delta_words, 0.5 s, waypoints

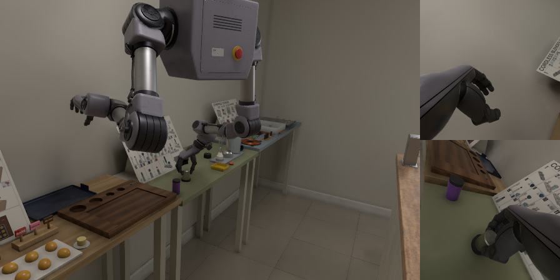R -88 567 1487, -1 100 0, -96 -1 -27, 28, tips 14 25 124, 22 69 125, 5 68 125, -11 40 61, -27 37 55. L -464 248 1182, -43 74 51, 32 66 -68, 40, tips 15 -19 124, 23 -74 125, 5 -75 125, -13 -75 122, -34 -75 109. Base. Camera 1393, 1 26 97, 100 -6 0

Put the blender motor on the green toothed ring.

R up 57 cw 3 close 15t506540482i498479492m500480491r500501496l500501497 L right 0 close 1t500500500i500500500m500501500r500500500l500500500 B500500500
